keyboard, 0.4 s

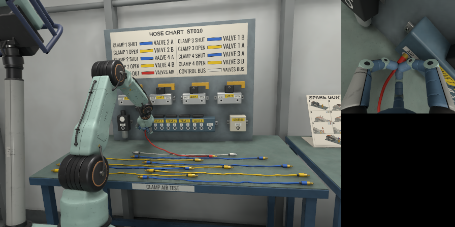R -163 369 1390, -8 72 69, 99 1 11, 2, tips 0 -9 132, 8 4 126, -7 7 132. Base. Camera 463, -1 19 98, 100 4 0

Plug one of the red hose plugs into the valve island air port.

> a1 r1 s4 x2 thumb 0 3 -1 index -2 -2 0 middle 2 -1 -1
